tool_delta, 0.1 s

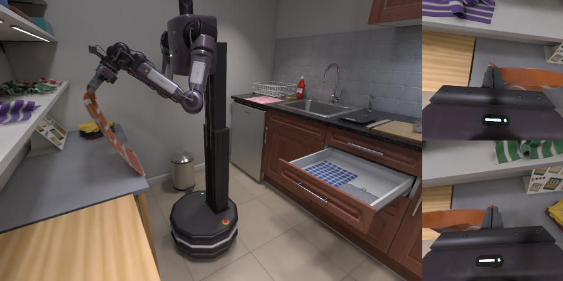R -641 131 1107, -61 71 -36, -48 3 87, 2. L -503 131 859, -63 71 -32, -48 -4 87, 2. Base. Camera 1356, -1 39 92, 100 2 0

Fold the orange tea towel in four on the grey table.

R504500496500500500498 L504500497500500500498
